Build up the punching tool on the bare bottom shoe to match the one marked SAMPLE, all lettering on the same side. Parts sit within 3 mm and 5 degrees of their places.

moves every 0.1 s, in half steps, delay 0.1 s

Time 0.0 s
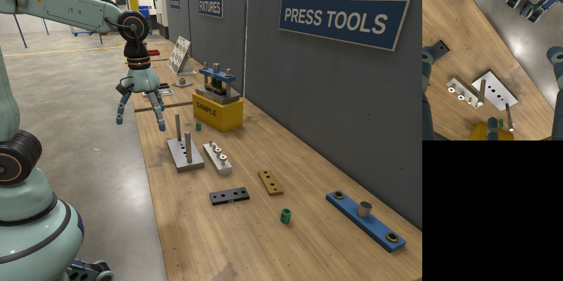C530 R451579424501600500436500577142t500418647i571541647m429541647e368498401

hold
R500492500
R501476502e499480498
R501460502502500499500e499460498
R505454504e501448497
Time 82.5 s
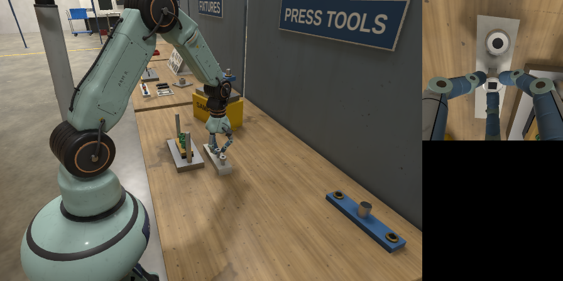C530 R504635467500600501400500510021t500482646i515509646m483510646e463508425

hold
R500492500
R500476500
R500460500
R499448498
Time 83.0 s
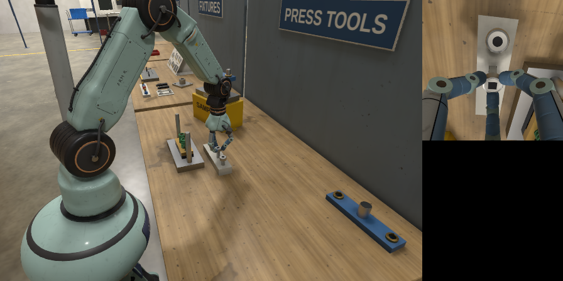C530 R504632468500600501400500510021t500482646i515509646m483510646e462507424

R493438500500508500500
R483424506500522500500
R469424510498540501500
R457434515498556501500
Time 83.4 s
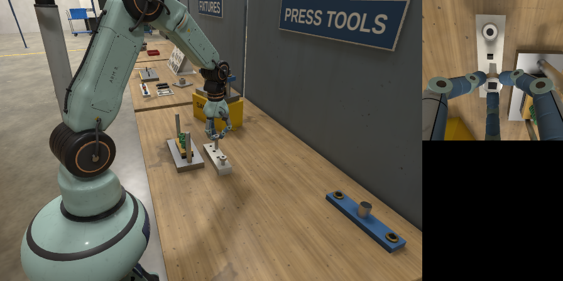C530 R501617468501600501402501521021t500482646i515509646m483510646e456501419

R451450516500564500500
R449462517500566500500
R448468515499566503500
R449470517501566502500
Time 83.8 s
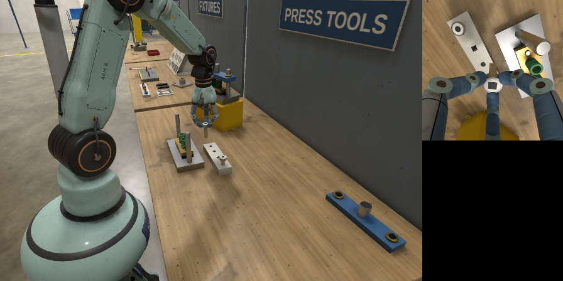C530 R491607472501600500423501564021t500482646i515509646m483510646e447495414

R449470517500568500500
R449472517498568501500
R449478517499566503500
R451486516501566502500
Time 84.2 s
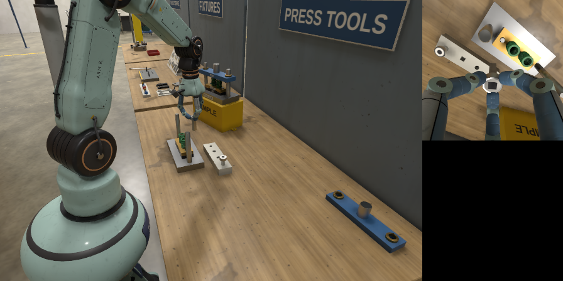C530 R479601475501600500464501593021t500482646i515509646m483510646e441493412

R453506515500562500500
R459534514500554500500
R473546510500538500500t500525485m532479474
R488542503500518500500
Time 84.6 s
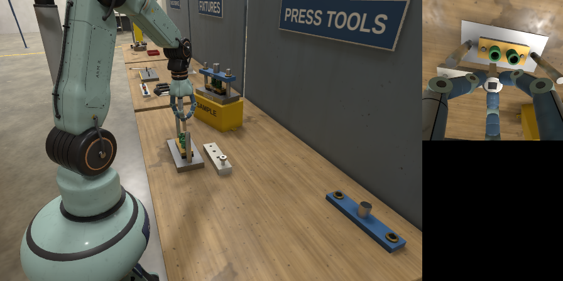C530 R470604478501600500506500600021t500482646i515509646m483510646e438493413

R496528500
R499512498501500502500
hold
hold
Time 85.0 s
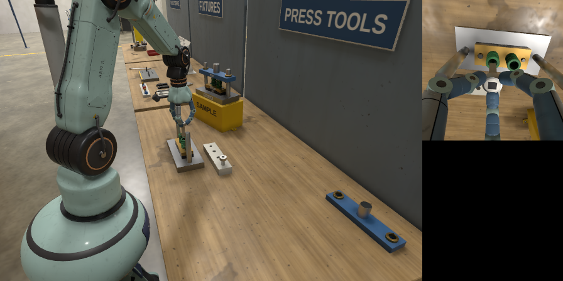C530 R469609479500600500511500599021t500482646i515509646m483510646e439494416

hold
R500508500501500497500
R499516498502500496500
R499522498
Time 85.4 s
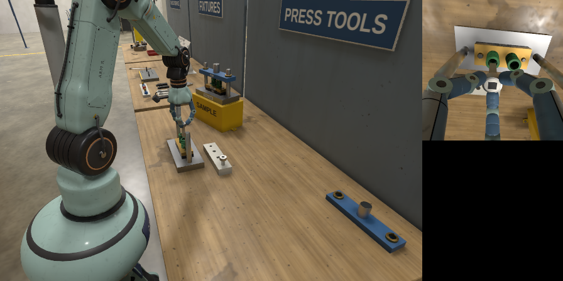C530 R469611479501600500510500599021t500482646i515509646m483510646e439494416

R500528500
R501534502
R500536500
R500532500
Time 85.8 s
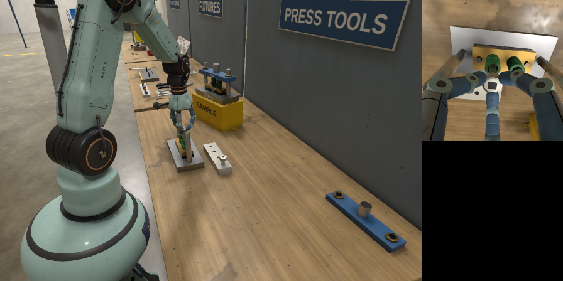C530 R469617479502600501510499599021t500482646i515509646m483510646e441495419

R502528499
R502522499
R500518500
hold
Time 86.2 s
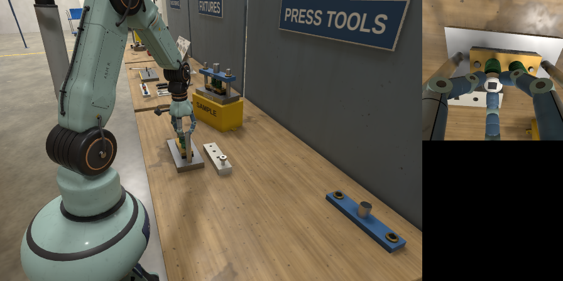C530 R469623479502600501510499599021t500482646i515509646m483510646e443497422

R500502500
hold
hold
R500504500
R500508500t500520490i476485483m525483482
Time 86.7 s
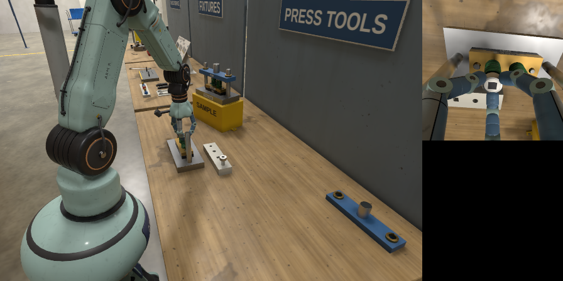C530 R469624479502600501510499599021t500482646i515509646m483510646e443498423

R500506500t500507497i491494495m509494495
Rt500499500i501500500m499500500
Rt500497500i502502500m498502500
Rt500496500i504503500m496502500
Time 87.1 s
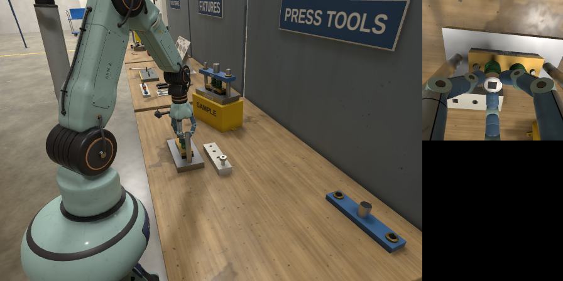C530 R469625479502600501510499599024t500480646i517510646m481511647e443498424

Rt500493500i507504500m495503500
hold
Ri504502500
Rt500499500m499500500
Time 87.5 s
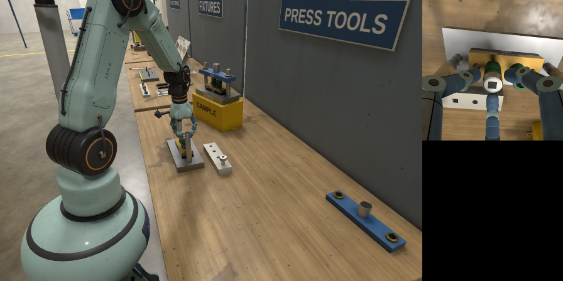C530 R469625479502600501510499599037t500473646i523514646m477513647e443498424

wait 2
R500482500t500497500i503501500m498502500
R500462500
R502438499
R507422496
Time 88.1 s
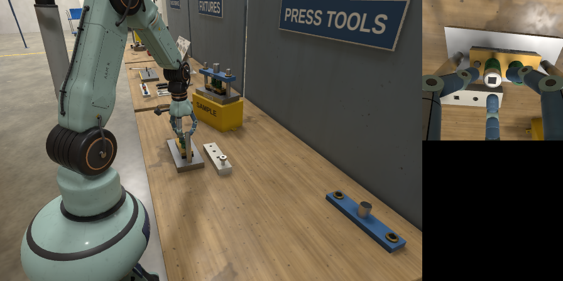C530 R469621479502600501510499599042t500471646i525514646m475514647e442497421

R522412486500502500500
R541416475500506500500
R565450460498510501500
R583492448498512501500
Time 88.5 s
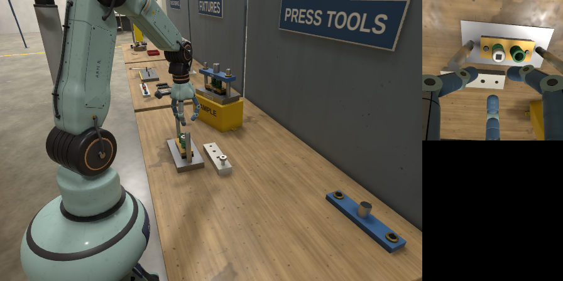C530 R474603476502600502512498599044t500470646i526515646m474515647e438492410

R589526447498512501500
R586544449498510501500
R580558451498510501500
R578564454500510500500
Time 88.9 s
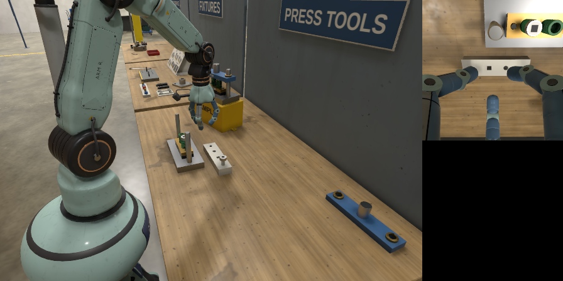C530 R492606464500600501521499598044t500470646i526515646m474515647e445493409

R569572460499510498500
R553576467499508498500
R531564481
R512546493
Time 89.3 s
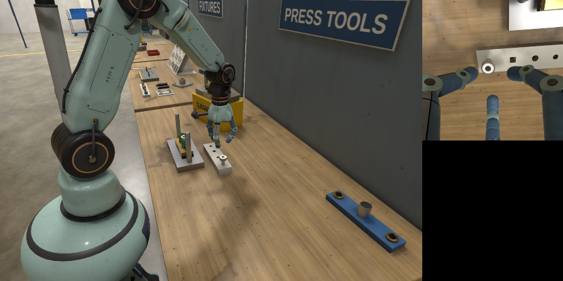C530 R507621455500600500527500596044t500470646i526515646m474515647e457499413

R501524497
R499510498
R500502500500500500500
hold
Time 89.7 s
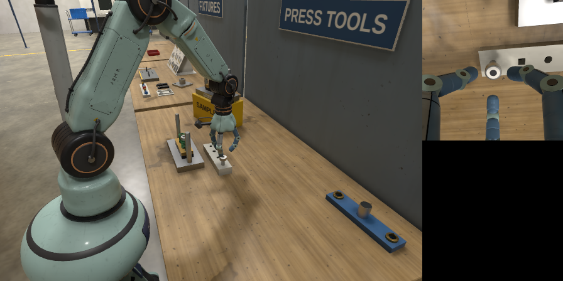C530 R508627454500600500528500596044t500470646i526515646m474515647e461502415

hold
R499510503
R499522503
R499526503
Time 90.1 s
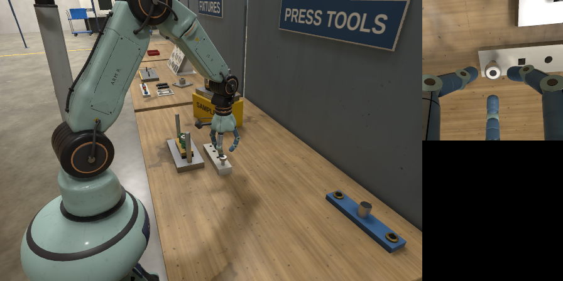C530 R508628454500600500528500596044t500470646i526515646m474515647e461502416

R498526501
R500524500
R500520500
R500512500
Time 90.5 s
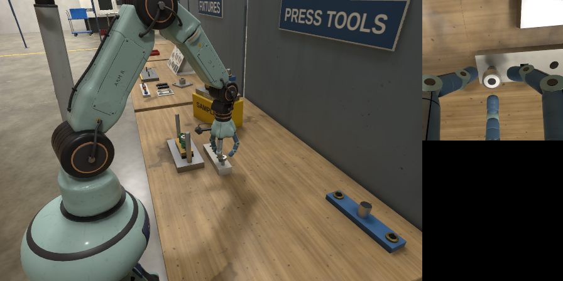C530 R508634455500600500528500596044t500470646i526515646m474515647e464505418

hold
R500500500
hold
Rt500504500i496498500m504497500
hold
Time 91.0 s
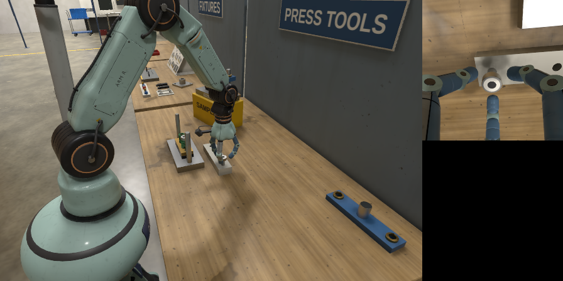C530 R508635455500600500528500596044t500470646i526515646m474515647e465506419

Rt500504500m504497500
Rt500504500i496498500m505497500
Rt500504500i496498500
Rt500504500i496498500m505498500
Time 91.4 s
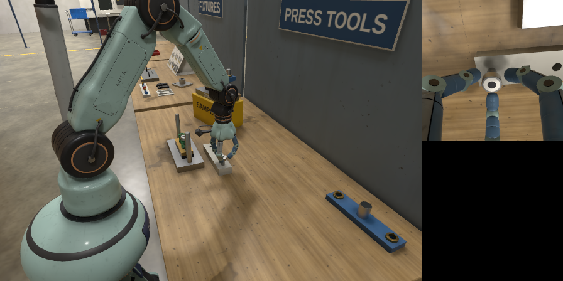C530 R508635455500600500528500596035t500475646i522513646m479512647e465506419

Rt500504500i496498500m505497500
Rt500504500i496498500m505497500
Rt500504500i496498500m502498500
Rt500505498i494496497m507496496
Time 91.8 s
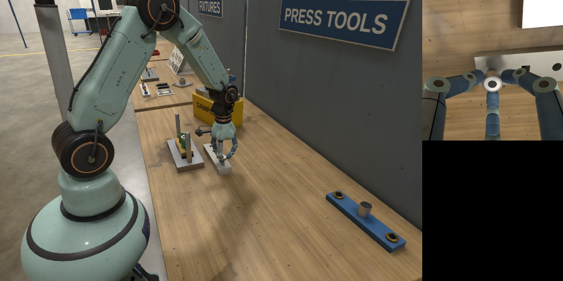C530 R508635455500600500528500596025t500479647i518511647m483510647e465506419

Rt500515492i481489488m521488487
Rt500524486i471483478m531482477
Rt500519490i476486485m525486484
Rm524486484
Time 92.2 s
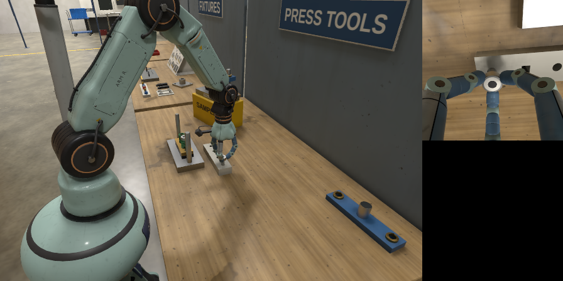C530 R508635455500600500528500596021t500481646i516510646m485509646e465506419

hold
hold
R500484500
R500466500
R498452501
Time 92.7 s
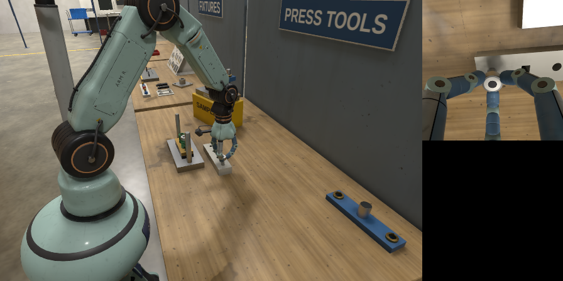C530 R508634455500600500528500596022t500481646i517510646m485509646e464505418

R495446503t500520490i475486484m525485483
R480440517498502501500t500522488i472484481m528483480
R461438531t500525485i470482477m530482476
R443442545500504500500t500526485i468481476m532481475
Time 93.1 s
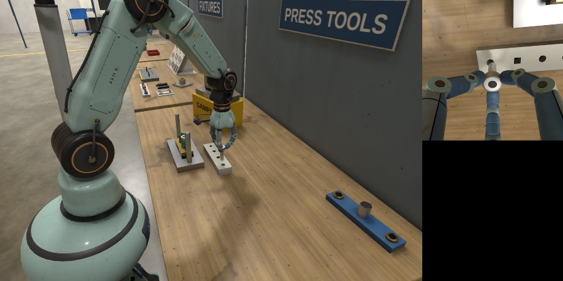C530 R506623456500600500528500596021t500481646i516510646m485509646e458500415

R434450553
R431456557500504500500m531481475
R431456557501504502500
R431458557501504502500
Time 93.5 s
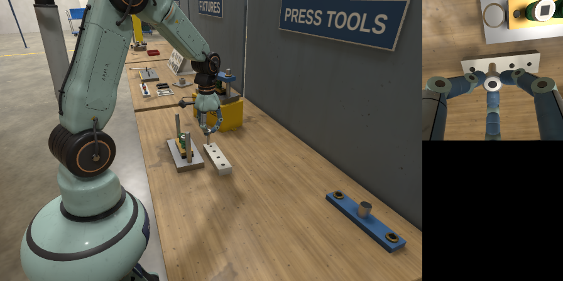C530 R493611467501600500531500595021t500481646i516510646m485509646e448496414

R430460558501504502500
R426468560501504502500
R426478560501504502500
R437504553
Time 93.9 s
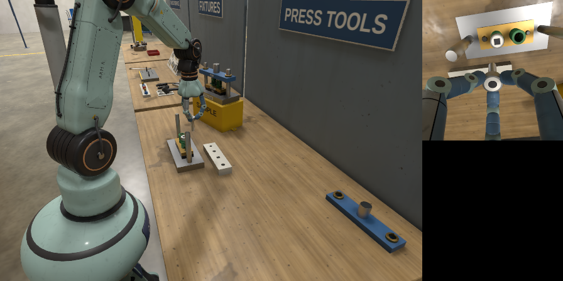C530 R477603480500600500534500594021t500481646i516510646m485509646e441494415

R449528543500502500500
R471538525500502500500
R489534509501502502500
R498520501
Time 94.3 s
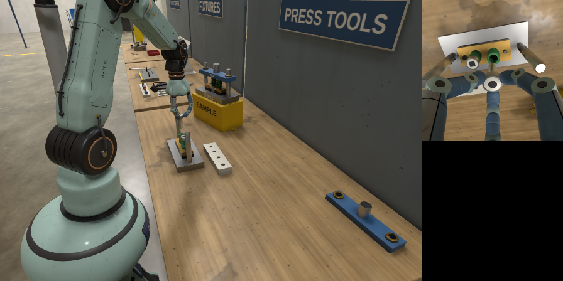C530 R466607489501600500536500593021t500481646i516510646m485509646e439496421

hold
hold
hold
R502506499501500502500
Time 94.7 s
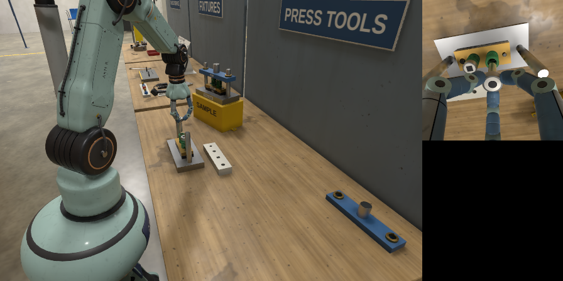C530 R466609489500600500536500593021t500481646i516510646m485509646e440497422

R503516498
R503524498501500502500
R502528499
R500534500
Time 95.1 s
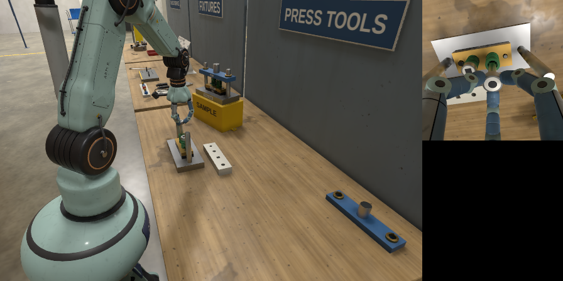C530 R466613489499600501536500593021t500481646i516510646m485509646e441497424

R500536500
R500534500
R500528500
R500522500
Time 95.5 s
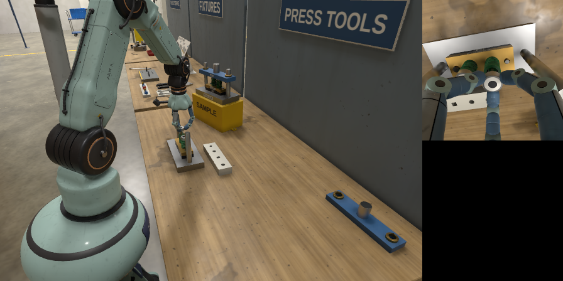C530 R466621489499600501536500593021t500481646i516510646m485509646e442500427

R500516500
R500508500i468481475m530480476
hold
hold
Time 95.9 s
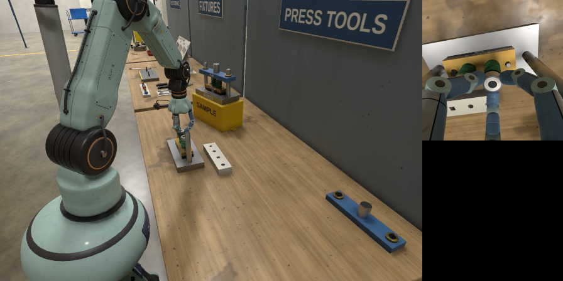C530 R466624489499600501536500593021t500481646i516510646m485509646e443501429

R500504500
R500508500t500520489i475485483m524485483
R500508500t500507497i491494496m509494496
Rt500499500i501500500m499500500
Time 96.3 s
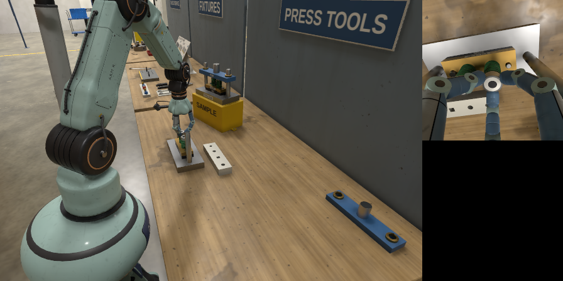C530 R466625489499600501536500593021t500481646i516510646m485509646e444502430

Rt500497500i502502500m497502500
Rt500496500i504503500m496502500
Rt500494500i505503500m493504500
hold
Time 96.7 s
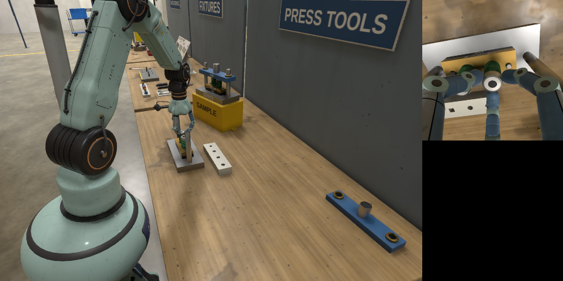C530 R466625489499600501536499593029t500477646i520512646m482511646e444502430

Rt500498500m496502500
hold
hold
R500482500
R502462499t500495500i504502500m495503500
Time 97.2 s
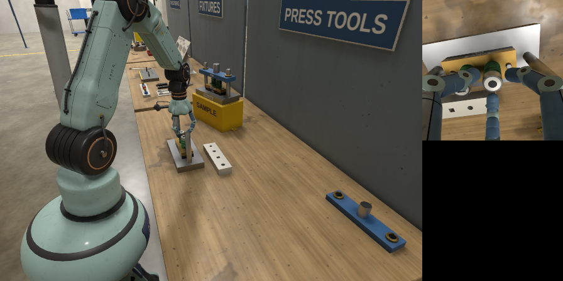C530 R466625489499600501536499593038t500473646i523514646m477513646e444502430

R505442497500498500500
R514428489
R537428472499496498500
R563440457500494496500
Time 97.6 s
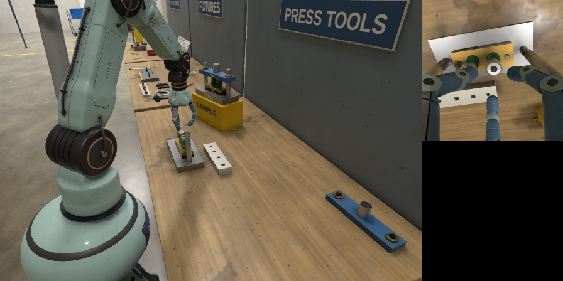C530 R468613488499600501535499594046t500469646i527515646m473516646e441497423

R580460446500494496500
R585478443500494496500
R587492439499494494500
R589500438499492494500
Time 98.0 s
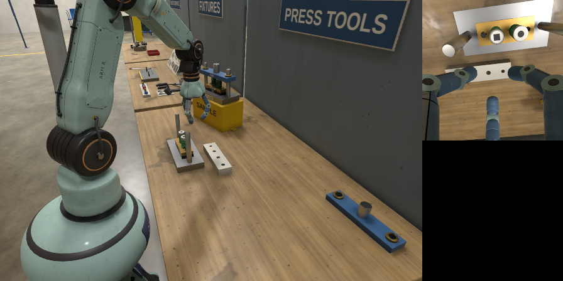C530 R483604477502600502531498595047t500469646i527516646m472516646e443494414

R589508438499492494500
R587512439499494494500
R588512441499494494500
R589512438497492492500
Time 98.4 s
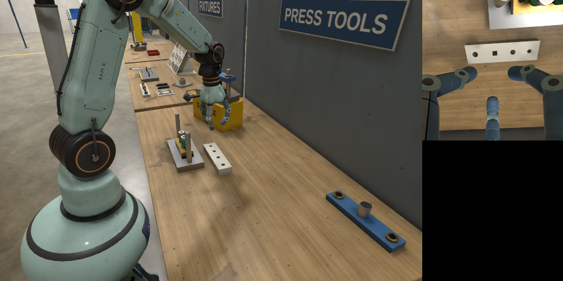C530 R503605464505600502526497597048t500469646i527516646m472516646e448495410

R589514438497492492500
R588512441500492493500
R589514438500494493500
R590512437500494493500
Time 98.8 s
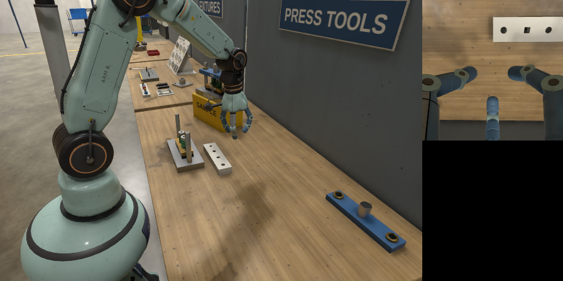C530 R522607450509600502520497598048t500469646i527516646m472516646e456497408

R589514438500492493500
R588512441500492493500
R590512440499494494500
R589514438499494494500
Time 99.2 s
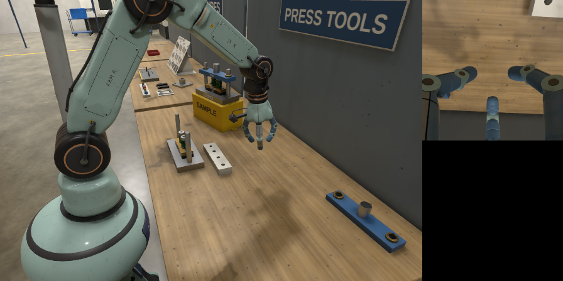C530 R541610437513599503514495599048t500469646i527516646m472516646e465501405

R589514438500492493500
R590512440500492493500
R590512440500492493500
R587512439501494494500
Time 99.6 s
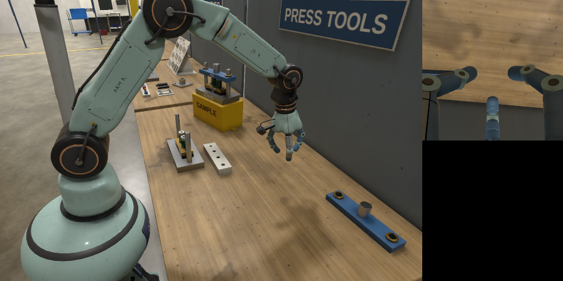C530 R561613423517599504508495600048t500469646i527516646m472516646e477508401

R587512439501494494500
R589514438500492493500
R590514437502492492500
R589512438502494492500
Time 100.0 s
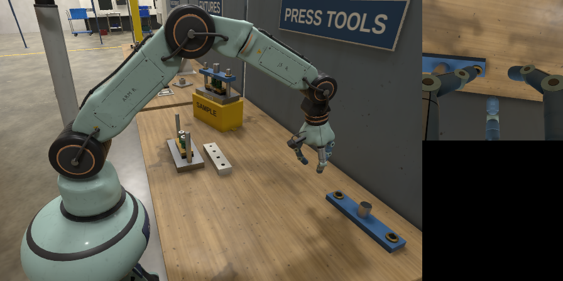C530 R580615410520598505503494600048t500469646i527516646m472516646e488518396

R590512440500494493500
R588516441500494493500
R580526446501494494500
R569536452501494494500
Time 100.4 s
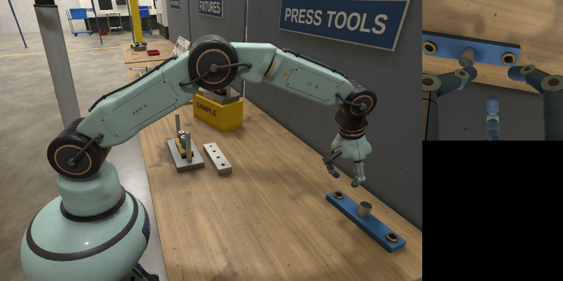C530 R599618396524597507497493600048t500469646i527516646m472516646e500534389

R545540470501496494500
R523536488
R508520497
hold
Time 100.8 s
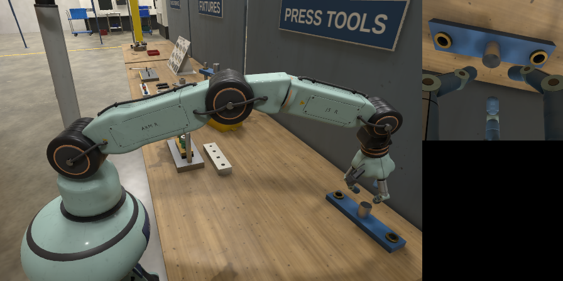C530 R610626389525596509494492600048t500469646i527516646m472516646e508550385

hold
R494512494
R492524491
R495528491
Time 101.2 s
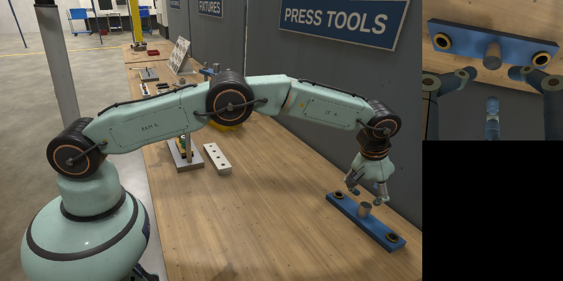C530 R609628389526596509494492600048t500469646i527516646m472516646e508550385

R498528497
R499530498
R500530500
R500528500
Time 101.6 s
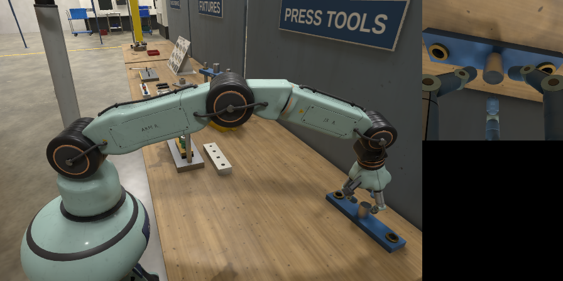C530 R609634388526596509494492600048t500469646i527516646m472516646e508551384

R500524500
R500514500
hold
hold
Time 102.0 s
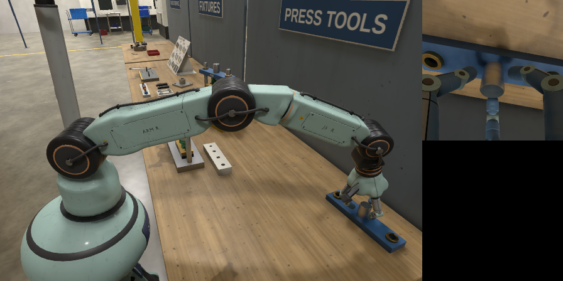C530 R609639388526596509494492600048t500469646i527516646m472516646e509554384

Rt500504500i496498500m504498500
hold
Rm504498500
Rt500504500i496498500m504497500
Ri496498500m504497500
